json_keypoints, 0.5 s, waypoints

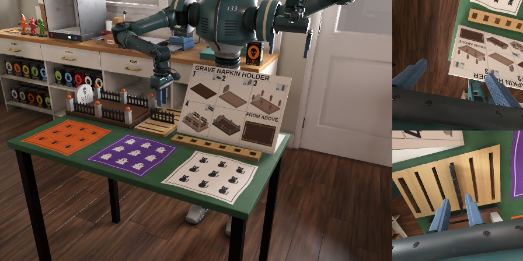R 412 -128 108, 0 -1 -100, 100 0 0, 28. L 374 371 373, 0 0 -100, 0 -100 0, 110. Base. Camera 1633 599 634, -82 -38 -42, -43 90 2
{"right": {"points": [412.8, -126.9, 227.6, 388.2, -127.7, 107.7, 436.4, -127.7, 107.5]}, "left": {"points": [374.0, 371.4, 493.3, 374.1, 306.4, 373.3, 373.9, 436.4, 373.3]}, "base": [0.0, 0.0, 0.000]}

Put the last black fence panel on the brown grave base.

{"right": {"points": [412.6, -127.0, 160.2, 388.0, -127.5, 40.3, 436.1, -127.4, 40.1]}, "left": {"points": [374.0, 370.9, 493.4, 374.1, 306.0, 373.4, 373.9, 436.0, 373.5]}, "base": [0.0, 0.2, 0.000]}
